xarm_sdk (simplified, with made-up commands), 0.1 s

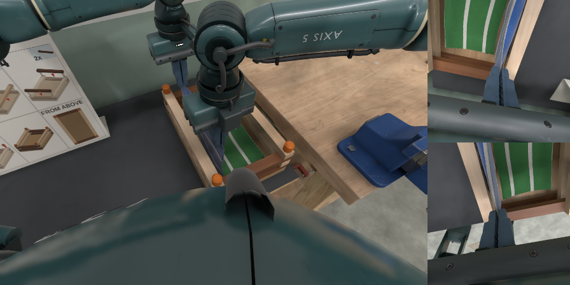R 351 29 162, -1 -1 -100, 56 -83 0, 2. L 527 142 161, 0 0 -100, -56 83 0, 2. Base. Head 7 54. Camera 102 9 504, 58 7 -81, 12 -99 0
right.set_servo_cartesian([351.3, 28.7, 161.8, 180.0, 0.6, 34.3])
right.set_gripper_position(17)
left.set_servo_cartesian([526.8, 141.6, 160.9, -179.9, 0.1, -145.9])
left.set_gripper_position(18)
base.move(0.0, 0.0, 0.0)
head.move(6.8, 54.5)

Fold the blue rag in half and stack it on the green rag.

right.set_servo_cartesian([355.3, 22.9, 148.8, 180.0, 0.4, 34.3])
right.set_gripper_position(0)
left.set_servo_cartesian([530.9, 135.7, 148.0, -179.9, 0.0, -145.8])
left.set_gripper_position(0)
base.move(-0.2, 0.2, 0.0)
head.move(6.7, 54.5)
